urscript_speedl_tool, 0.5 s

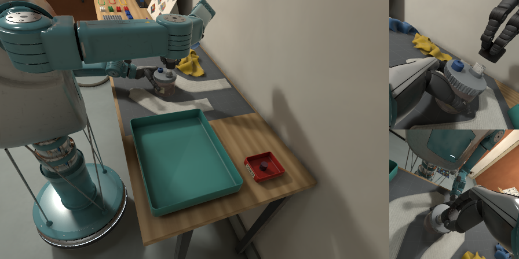R -47 437 827, 0 100 0, -100 0 9, 33, tips 15 23 124, 22 72 126, 4 71 125. L -71 557 844, 82 37 -44, -48 0 -88, 87, tips 15 7 124, 22 -94 125, 5 -95 125. Base. Camera 600, 8 70 71, 99 -11 0

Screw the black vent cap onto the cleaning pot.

speedl(in_tool([0.001, 0.009, 0.026, 0.01, 0.01, -0.19]), a=5) # right
rq_move(206) # right
set_thumb([0.000, -0.003, 0.002]) # right
set_index([0.000, 0.000, 0.000]) # right
set_middle([0.000, 0.000, 0.000]) # right
speedl(in_tool([0.000, 0.000, 0.000, 0.00, 0.00, 0.00]), a=5) # left
rq_move(65) # left
set_thumb([0.000, 0.000, 0.000]) # left
set_index([0.000, 0.000, 0.000]) # left
set_middle([0.000, 0.000, 0.000]) # left
set_base([0.000, 0.000, 0.000])
